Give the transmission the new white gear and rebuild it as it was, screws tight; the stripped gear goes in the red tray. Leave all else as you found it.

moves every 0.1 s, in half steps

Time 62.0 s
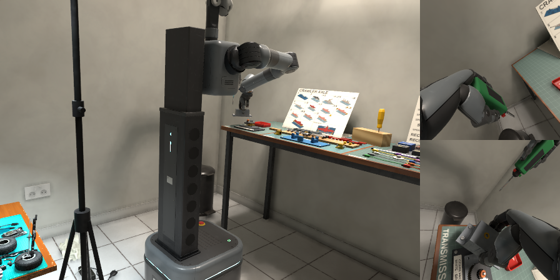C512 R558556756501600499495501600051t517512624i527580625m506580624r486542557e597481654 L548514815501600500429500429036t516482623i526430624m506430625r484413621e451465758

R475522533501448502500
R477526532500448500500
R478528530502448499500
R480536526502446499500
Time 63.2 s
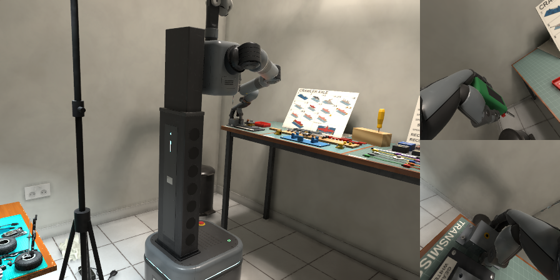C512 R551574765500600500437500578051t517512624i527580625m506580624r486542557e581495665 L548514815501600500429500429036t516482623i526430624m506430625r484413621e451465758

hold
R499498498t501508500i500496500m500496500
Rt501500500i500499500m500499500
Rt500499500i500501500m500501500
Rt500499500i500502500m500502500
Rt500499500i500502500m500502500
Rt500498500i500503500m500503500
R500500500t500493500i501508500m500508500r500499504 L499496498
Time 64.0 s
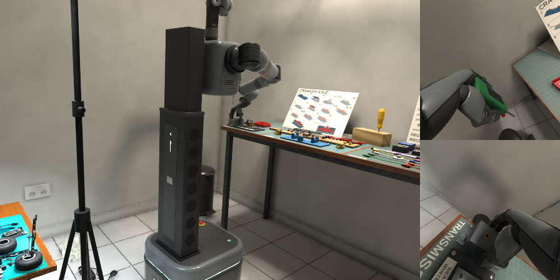C512 R551574765501600500437500578056t517509624i527582625m506582625r486542557e581495665 L548514815501600500429500429036t516482623i526430624m506430625r484413621e451465758

Rt500491500i501510500m500510500r500499505
Rm500508500r500499505
Rr500499505
Rt500499500r500499504
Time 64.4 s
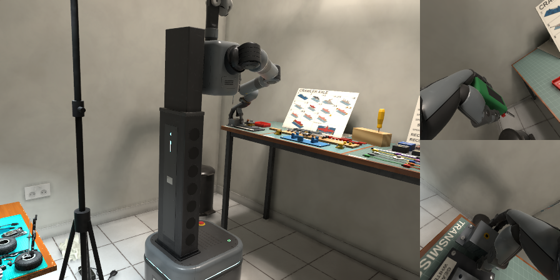C512 R551574765501600500437500578075t517501624i528592625m506592625r487541562e581496665 L548514815501600500429500429036t516482623i526430624m506430625r484413621e451465758

Rr500499503
R500488497r500500502
R502468499e510474500
R500452500
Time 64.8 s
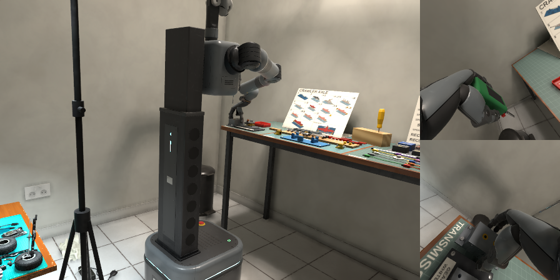C512 R551571765501600500437500578076t517500624i528592625m506593625r487540567e582493665 L548514815501600500429500429036t516482623i526430624m506430625r484413621e451465758

R499446498
R498458497 L500498497
R502478499
hold
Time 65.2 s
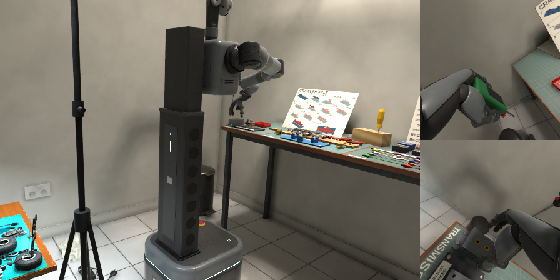C512 R551563765501600500437500578076t517500624i528592625m506593625r487540567e584488664 L548514815501600500429500429036t516482623i526430624m506430625r484413621e451465758

hold
hold
R499500498i500501500m500499500
Rt500497500i500504500m500487497
Rt500492499i501509500m500465483
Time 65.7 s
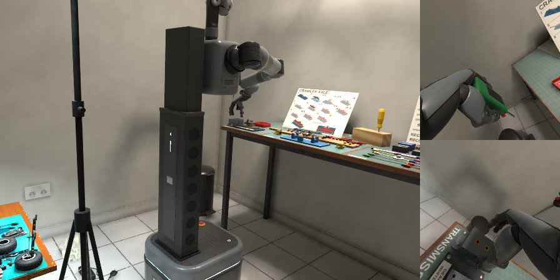C512 R551563765500600500437500578075t516499624i528594625m506589624r487540567e584488664 L548514815501600500429500429036t516482623i526430624m506430625r484413621e451465758

Rt500489498i501511499m500458464
Rt501490498m500469456
hold
Ri500501500
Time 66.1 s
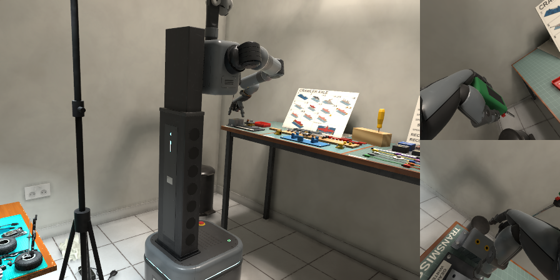C512 R551563765500600500437500578070t517489622i529605624m506546582r487540567e584488664 L548514815501600500429500429036t516482623i526430624m506430625r484413621e451465758

Rt500499500
hold
hold
R502498496500502500500t500501500i500499500
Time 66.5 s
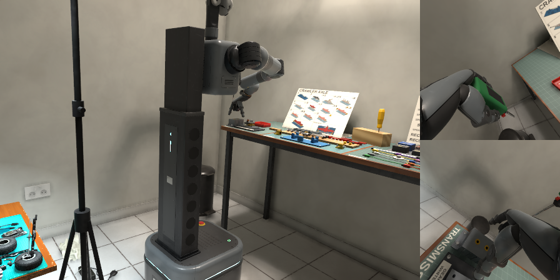C512 R551563765500600500437500578071t517487622i529605624m506544575r487540567e584488664 L548514815501600500429500429036t516482623i526430624m506430625r484413621e451465758

R515498483500510500500t500506502i500494501
R528496468502522499500t500511502i499490501
R542492453504536499500t499515501i499491500e557440457
R548490441504544502500t500513496i500493498
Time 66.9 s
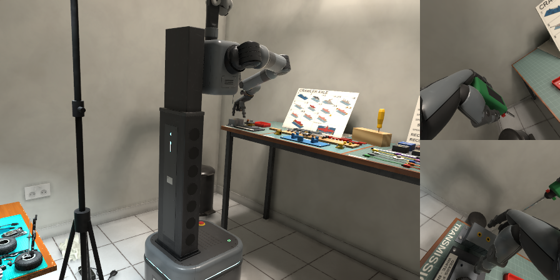C512 R556562760502600501450500587054t517498624i528593626m506544575r487540567e592481659 L548514815501600500429500429036t516482623i526430624m506430625r484413621e451465758

R545490438502548503500t500510492i500492493
R539490443502548503500t500511486i499489487
R540490450504550502500t500511488i499489486
R539492456506550501500t500510492i499490491
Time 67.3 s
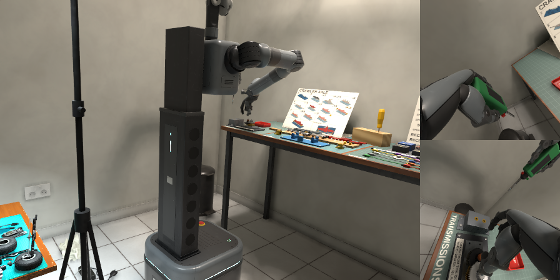C512 R565560748501600504483497599031t517514611i527579613m506544575r487540567e603480645 L548514815501600500429500429036t516482623i526430624m506430625r484413621e451465758

R536496458506550501500t500510497i499490496
R533502461506550501500t500506499i499491499
R528512468504550502500e509536470
R521520475503546500500i500497500
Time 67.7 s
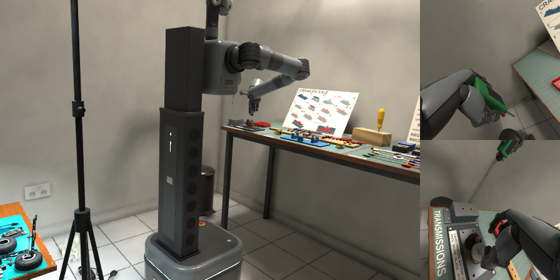C512 R572561739502600507520493598017t517523608i526568609m506544575r487540567e608489635 L548514815501600500429500429036t516482623i526430624m506430625r484413621e451465758

R512518486502528499500t500501500
R503510495500510500500t500502500i500499500
Rt500500499i500499500
Rt500503499i500496499m500500498r500500499
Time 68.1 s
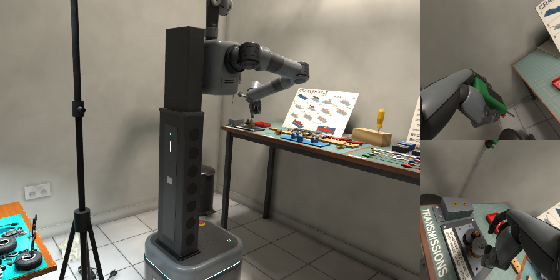C512 R574563737503600507532492594014t517524608i526566609m506544575r487540567e607492634 L548514815501600500429500429036t516482623i526430624m506430625r484413621e451465758

Rt500501500i500499500m500500499r500499500
Rt500504500i500497499m500500499r500500499
R499502498t500501500i500502500m500500501r500500501
R499514498
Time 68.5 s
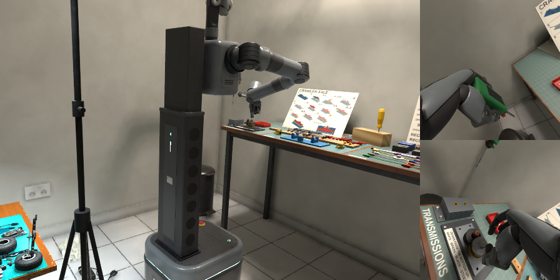C512 R573564737503600507532492594011t518527607i526565608m506544575r487540567e607493634 L548514815501600500429500429036t516482623i526430624m506430625r484413621e451465758

R500528497
R500534497
R499532498
R499520498
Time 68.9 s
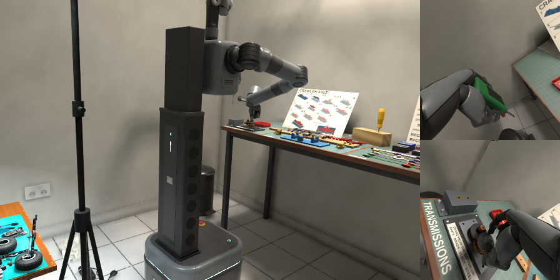C512 R573571737503600507532492594012t517527607i526566609m506544575r487540567e606497634 L548514815501600500429500429036t516482623i526430624m506430625r484413621e451465758

hold
hold
hold
Rt500499501
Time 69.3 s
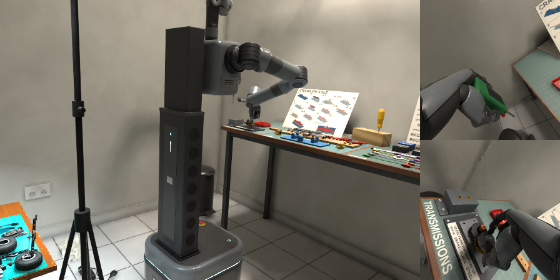C512 R573571737503600507532492594012t517527607i526566609m506544575r487540567e606498634 L548514815501600500429500429036t516482623i526430624m506430625r484413621e451465758

R500500500t500500501
Rt500504500i500495500
Rt500505500
Ri500495500
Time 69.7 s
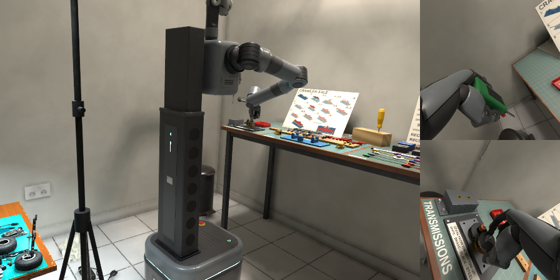C512 R573571737503600507532492594006t517530607i525562609m506544575r487540567e606498634 L548514815501600500429500429036t516482623i526430624m506430625r484413621e451465758

Ri500495500
Rt500497500i500495500
Rt500496500i500495500
Rt500500499i500499499r500500499
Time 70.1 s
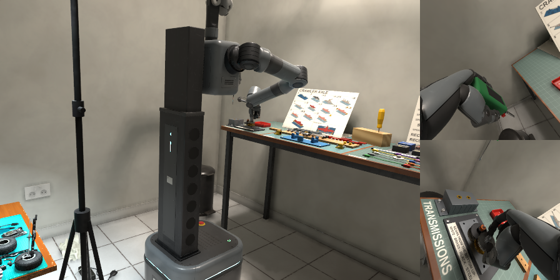C512 R573571737503600507532492594006t517529607i525557609m506544575r487540567e606498634 L548514815501600500429500429036t516482623i526430624m506430625r484413621e451465758

Rt500504499i500498498m500500497r500500497
Rt501506499i500496497
Rt501502500i500498499m500500497r500500497
Rt501503499i500496498m500500497r500500497
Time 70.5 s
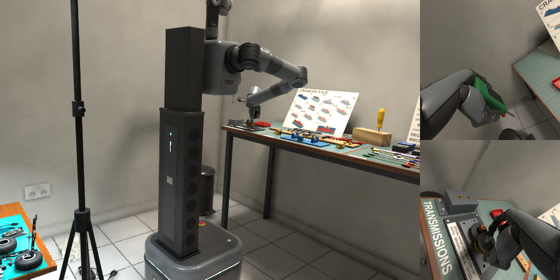C512 R573571737503600507532492594003t518531607i525558608m506544572r487540564e606498634 L548514815501600500429500429036t516482623i526430624m506430625r484413621e451465758

R499496498m500500497r500500497
R499488498t500504499i500495498m500500497r500500497
R499476498m500500497r500500497
R499464498m500500497
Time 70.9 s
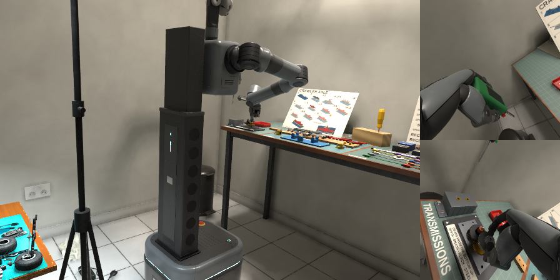C512 R573568737503600507532492594003t517531607i525557609m506544568r487540560e606496634 L548514815501600500429500429036t516482623i526430624m506430625r484413621e451465758

R499452498t501504499m500500497r500501497e509468498
R515460480t501505499m500500497e515470480
R539484453t501505498i499495497e524478447
R556518435t501506498m500501498r500501499e523496430
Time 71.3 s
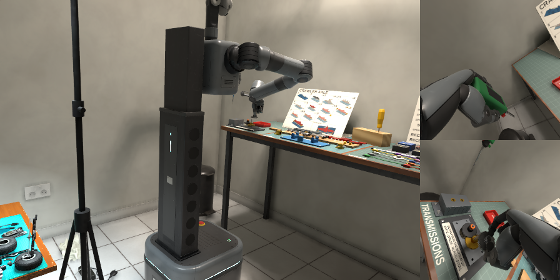C512 R578562731503600507532492594002t517532607i525557608m506544564r487541557e610491628 L548514815501600500429500429036t516482623i526430624m506430625r484413621e451465758

R559544433i500494498e518510427
R552564438500502500500t502506498r500501499e508526437
R543576448e502534448
R527568466e497534467
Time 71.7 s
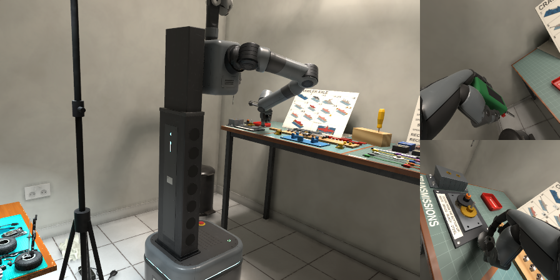C512 R588574720503600507533492594003t517532607i525556609m506545563r486542556e612496615 L548514815501600500429500429036t516482623i526430624m506430625r484413621e451465758

R510550484e494528489 L498498501
R500526497
R497510500
hold
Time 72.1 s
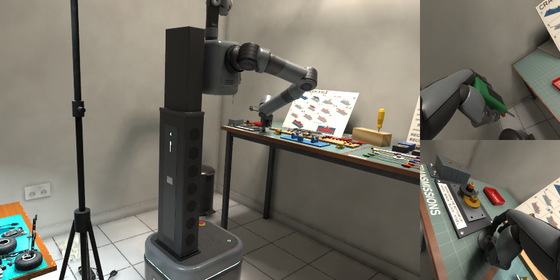C512 R589581718503600507533492594003t517532607i525556609m506545563r486542556e611500614 L548514815501600500429500429036t516482623i526430624m506430625r484413621e451465758

hold
hold
R500500500t501503499i500497499
R502500499t500499500i500500501
Ri500501500 L500496497
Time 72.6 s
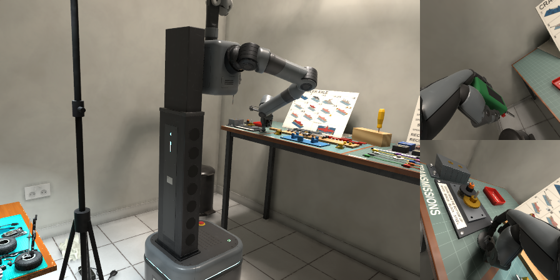C512 R589581718503600507533492594004t516531607i525557610m506545563r486542556e611500614 L548514815501600500429500429036t516482623i526430624m506430625r484413621e451465758

R502498499t500498500i500502499
Rt500497500i500503499
R500494500t500496500i500503500
R499482498t501495500i501508500m500499505r500499504
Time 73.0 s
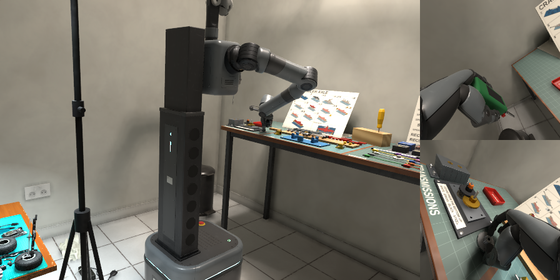C512 R590581718503600507533492594009t516527607i525561609m506545563r486542556e611499613 L548514815501600500429500429036t516482623i526430624m506430625r484413621e451465758

R497470502t501498500m500500506r500498506
R484454518m500500506r500498508
R468444536i500501500m500500506e501470540
R454448552498500501500m500499505r500500504
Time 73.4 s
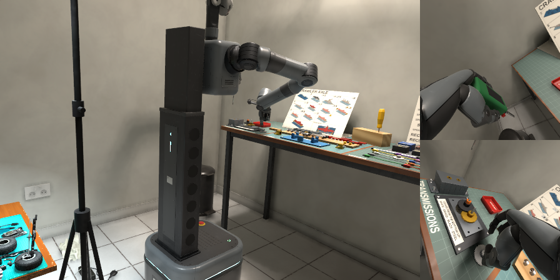C512 R585571723503600507533492594013t517526607i526566609m506544572r487540565e612495617 L548514814501600500429500429036t516482623i526430624m506430625r484413621e451465758

R451458560m500499504
R446468564497500500500 L498498501
R444474565m500500501r500500501e474494577
R448492562e469502573
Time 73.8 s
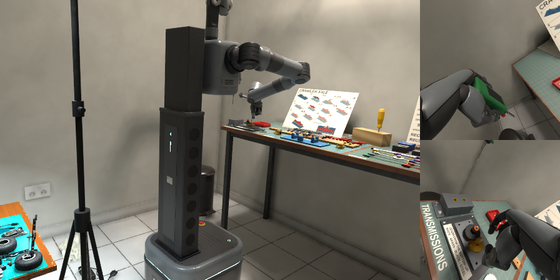C512 R574564737503600506533494594012t517526607i526566609m506544575r487540566e608493632 L548514815500600500429500429036t516482623i526430624m506430625r484413621e451465758

R453510556498500501500 L500498497
R471528534
R489534512
R499526498
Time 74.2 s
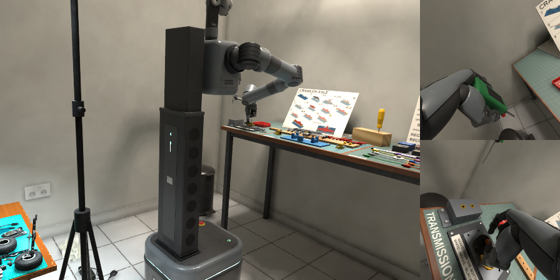C512 R568571744502600504533495594012t517526607i526566609m506544575r487540567e602497641 L548514815501600500429500429036t516482623i526430624m506430625r484413621e451465758

hold
hold
hold
Rt500502501i500497500
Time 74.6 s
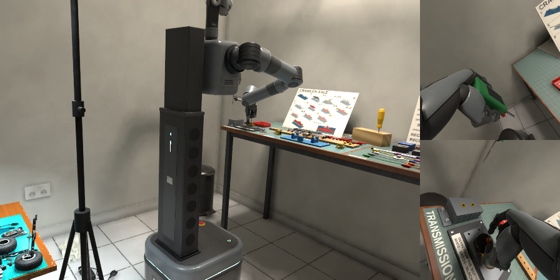C512 R569571743502600505533495594012t517526607i526566609m506544575r487540567e602498641 L548514815501600500429500429036t516482623i526430624m506430625r484413621e451465758

Rt500504501i500495500
Rt500504500i500495500 L499496498
Rt500503500i500495500
R500498500t500502500i500495500
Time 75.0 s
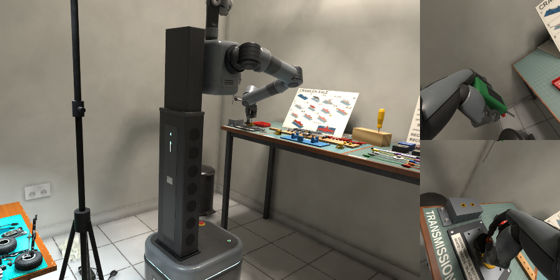C512 R569571743502600505533495594005t517530608i525560609m506544575r487540567e602498641 L548514815501600500429500429036t516482623i526430624m506430625r484413621e451465758

Rt500502500i500495500
Rt500497500i500495500
Ri500495500
Rt500502499i500499499
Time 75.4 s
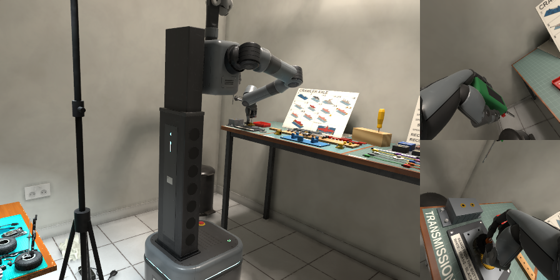C512 R569571744502600505533495594004t517528608i525555610m506544575r487540567e602498641 L548514815501600500429500429036t516482623i526430624m506430625r484413621e451465758

Rt500505499i500499498m500500497r500500497
Ri500498498
R500498497m500500497r500500497 L502496499
R500494497m500500497r500500497 L502496499
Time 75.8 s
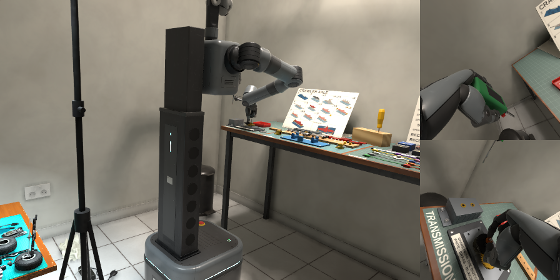C512 R569571743502600505533495594002t517531608i525555609m506544571r487540563e602498641 L548514815501600500429500429036t516482623i526430624m506430625r484413621e451465758

R500488497m500500497
R502480499t501503499m500500497r500501498
R500476500t501504499i499496499r500501498
R499476498
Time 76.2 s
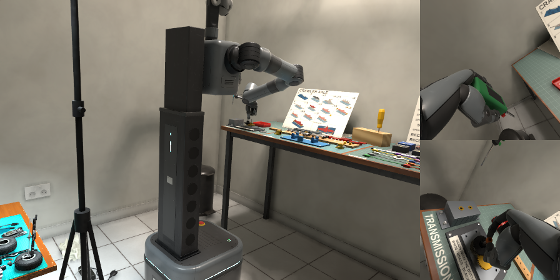C512 R569567743502600505533495594002t517531608i525555609m506544568r487541560e603496641 L548514815501600500429500429036t516482623i526430624m506430625r484413621e451465758

R499486498m500500499
hold
hold
hold
R499490498
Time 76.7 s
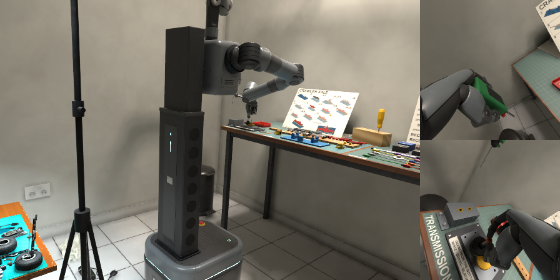C512 R569566743502600505533495594002t517531608i525555609m506544567r487541560e603495641 L548514815501600500429500429036t516482623i526430624m506430625r484413621e451465758

R505484496e506482498
R533486481
R564494464
R579510455500498500500
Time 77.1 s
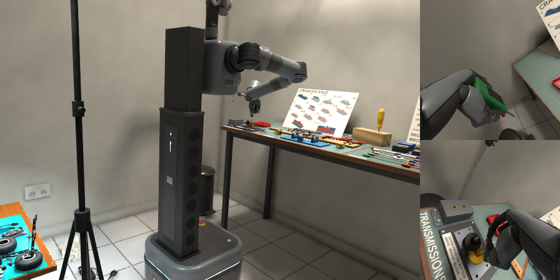C512 R573563741502600505533495594002t517531608i525555609m506544567r487541560e607492636 L548514815501600500429500429036t516482623i526430624m506430625r484413621e451465758

R582526455e524498440
R579540455e517506445
R574548458e512510452
R567560462e507518458
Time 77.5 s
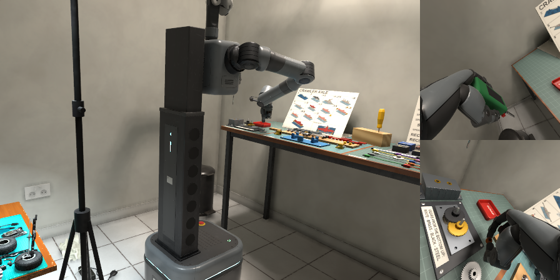C512 R592571730502600505532495595002t516531608i525555609m506544567r487541560e611493623 L548514815501600500429500429036t516482623i526430624m506430625r484413621e451465758

R556562471
R533554481 L499496498
R512538493
R500518500
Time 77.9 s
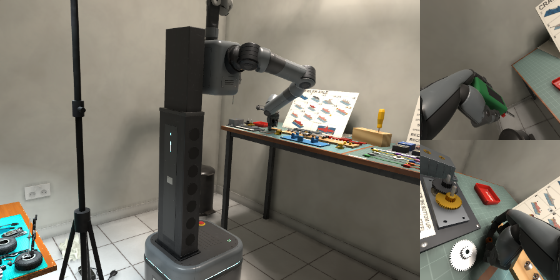C512 R600582726502600505532495595002t516531608i525555609m506544567r487541560e610498620 L548514815501600500429500429036t516482623i526430624m506430625r484413621e451465758

hold
hold
hold
Rt502503499i500498498
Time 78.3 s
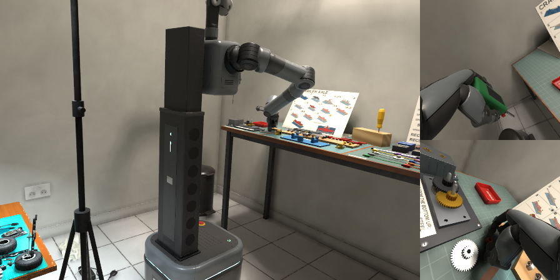C512 R600583726502600505532495595001t516532607i525555610m506544567r487541560e610499620 L548514815501600500429500429036t516482623i526430624m506430625r484413621e451465758

Rt501501500i500499500
Rt500499500i500501500
Rt500498500i500501500
R499498498t500497500i500502500
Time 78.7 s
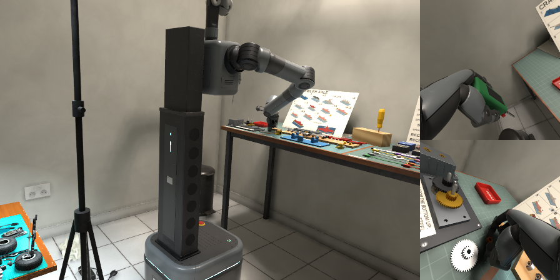C512 R600583726502600505532495595003t516530607i525556610m506544567r487541560e610499620 L548514815501600500429500429036t516482623i526430624m506430625r484413621e451465758

R500494497t500497500i500502500 L502496499
R502482499t500494501i501507499m500500501r500500501
R497468502i501509499m500500504r500499504
R474450513t501498500m500500506r500499505
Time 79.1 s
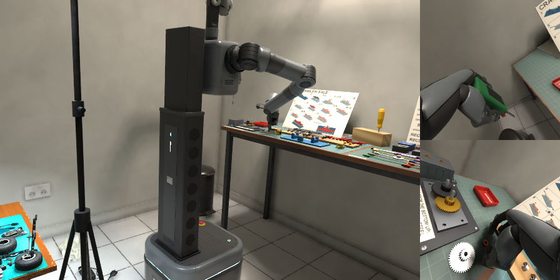C512 R599578726502600505532495594013t516525608i526564609m506544570r487541563e611497619 L548514815501600500429500429036t516482623i526430624m506430625r484413621e451465758

R450440524502500499500t501501500m500500505r500499504e502470522
R432442534m500500503r500500503e496476537
R425452537t500501500e491486543
R420460541503500500500m500500501e484496551
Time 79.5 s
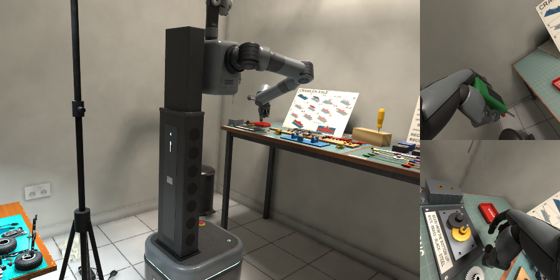C512 R585567734503600506532493594013t517526608i526566609m506544574r487540566e610492626 L548514815501600500429500429036t516482623i526430624m506430625r484413621e451465758

R421466542
R420484541
R426504539502500499500
R453526525
